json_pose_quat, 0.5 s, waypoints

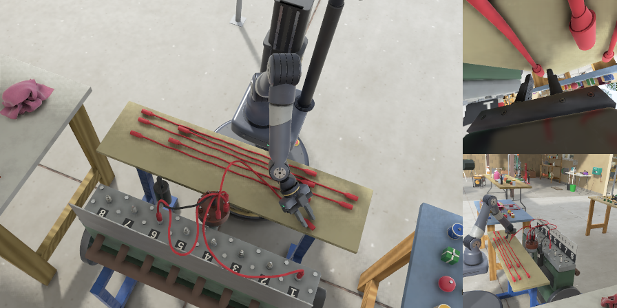R 481 319 28, 34 70 -63, -90 44 0, 30. Base. Camera 1100 217 1419, -47 -15 -87, -37 93 4
{"arm": {"position": [0.481, 0.319, 0.028], "rotation": [0.362, -0.480, 0.766, 0.227], "gripper": 0.030}, "base": [0.000, 0.000, 0.000]}

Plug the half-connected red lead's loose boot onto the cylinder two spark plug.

{"arm": {"position": [0.481, 0.319, 0.017], "rotation": [0.362, -0.480, 0.766, 0.226]}}
